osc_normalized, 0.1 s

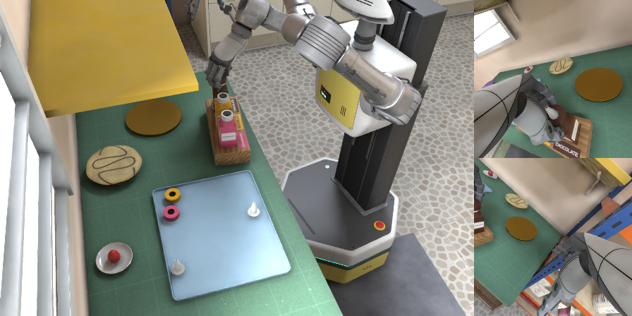R 407 -418 1064, 0 0 -100, 100 0 0, 104, tips 9 -10 133, 25 112 135, 7 113 135, -11 113 131. L 494 -134 997, 6 -14 -99, -90 -44 1, 48, tips 13 -19 134, 25 -82 136, 6 -83 136, -11 -83 131. Base. Camera 960 938 1815, -31 -63 -71, -90 44 0

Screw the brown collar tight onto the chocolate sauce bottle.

[0.000, 0.000, 0.000, 0.000, 0.000, 0.000, -1.00, 0.000, 0.000, 0.000, 0.000, 0.000, 0.000, 0.000, 0.000, 0.000, 0.000, 0.000, 0.000, 0.000, 0.000, 0.000, 0.000, 0.000, 0.000, 0.11, 0.000, -0.009, 0.000, 0.000, 0.013, 0.000, 0.000, 0.007, 0.000, 0.000, 0.000, 0.000, 0.000, 0.000, 0.000]
